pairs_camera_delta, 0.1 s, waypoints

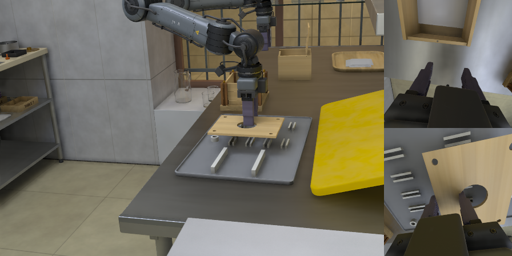R 164 -27 1379, 7 94 35, -31 35 -88, 43. L 297 -330 1988, 10 94 33, -28 35 -89, 61. Base. Camera 523, -7 -94 -34

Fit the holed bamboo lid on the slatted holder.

R: position x=-1 y=+1 z=-4 rotation rx=-0.5 ry=+0.5 rz=+0.1 grip=-10 | L: position x=-1 y=+2 z=-4 rotation rx=-0.1 ry=+0.0 rz=+0.0 | base forward=+0 left=+4 turn_left=+0.0
